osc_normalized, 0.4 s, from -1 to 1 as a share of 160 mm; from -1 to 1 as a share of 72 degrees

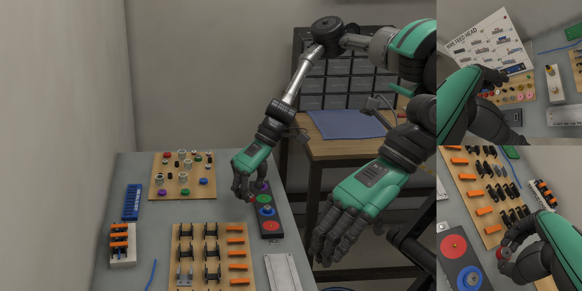R 447 -308 79, 1 0 -100, 98 19 1, 17, tips 14 30 124, 24 63 125, 6 62 125, -11 42 56, -22 42 51. L 564 191 322, 0 0 -100, -100 0 0, 96, tips 15 12 123, 21 -106 124, 4 -106 125, -13 -107 122, -28 -104 102. Base. Camera 1029 693 827, -39 -79 -47, -90 44 0

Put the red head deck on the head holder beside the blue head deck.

[-0.116, 0.336, -0.141, -0.007, 0.000, 0.196, 0.95, 0.000, 0.000, 0.000, 0.000, 0.000, 0.000, 0.000, 0.000, 0.000, 0.000, 0.000, 0.000, 0.000, 0.000, 0.000, 0.000, 0.000, 0.000, 0.000, 0.000, 0.000, -1.00, 0.000, 0.000, 0.000, 0.000, 0.000, 0.000, 0.000, 0.000, 0.000, 0.000, 0.000, 0.000, 0.000, 0.000, 0.000, 0.000, 0.000, 0.000]
